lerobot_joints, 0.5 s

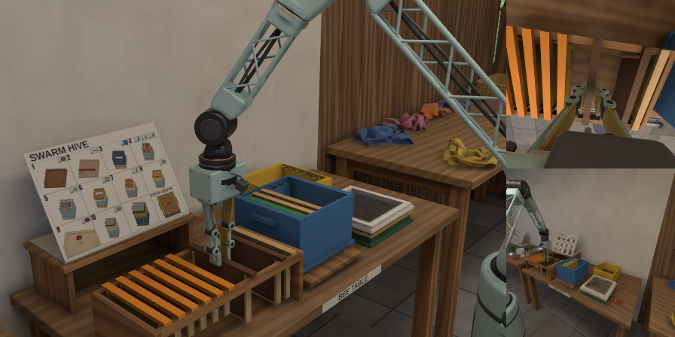R joints -29 38 108 1 34 28, 675 360 174, 0 1 -100, 0 -100 -1, 19. Torso joints 85. Base. Camera -290 1264 874, 64 -69 -34, -73 -68 -1
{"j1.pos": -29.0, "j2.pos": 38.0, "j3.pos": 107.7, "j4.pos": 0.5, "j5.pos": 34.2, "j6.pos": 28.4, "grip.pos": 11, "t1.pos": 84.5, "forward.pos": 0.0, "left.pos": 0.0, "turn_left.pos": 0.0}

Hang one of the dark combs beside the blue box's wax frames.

{"j1.pos": -28.9, "j2.pos": 31.3, "j3.pos": 104.2, "j4.pos": 0.5, "j5.pos": 44.4, "j6.pos": 28.4, "grip.pos": 0, "t1.pos": 84.7, "forward.pos": 0.0, "left.pos": 0.0, "turn_left.pos": 0.0}
